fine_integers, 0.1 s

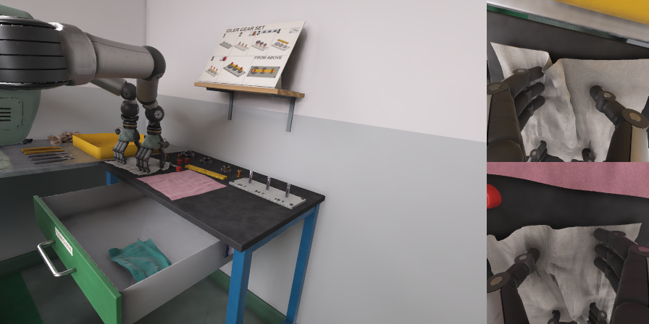R 610 34 808, -2 0 -100, -100 6 2, 75, tips 0 -49 145, 23 42 146, 0 44 147, -23 45 147. L 619 197 808, -1 1 -100, 100 -8 -1, 62, tips 0 40 145, 23 -39 146, 0 -40 146, -23 -40 146. Base. Camera -159 -790 1153, 87 43 -25, 47 -88 11
61028,3407,80753,21406,-22799,-178,7546,0,-4877,14473,2303,4205,14596,0,4439,14670,-2303,4487,14672,61877,19684,80756,-22959,-21249,106,6217,0,4015,14481,2303,-3933,14646,0,-3972,14643,-2303,-3988,14631,0,0,0

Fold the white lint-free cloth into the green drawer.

60943,3390,80360,21367,-22772,-229,5945,0,-4297,14477,2303,4324,14703,0,4423,14689,-2303,4268,14674,61835,19750,80431,-22941,-21228,138,3710,0,2360,14172,2303,-3087,14540,0,-3146,14539,-2303,-3171,14527,-5,1,3
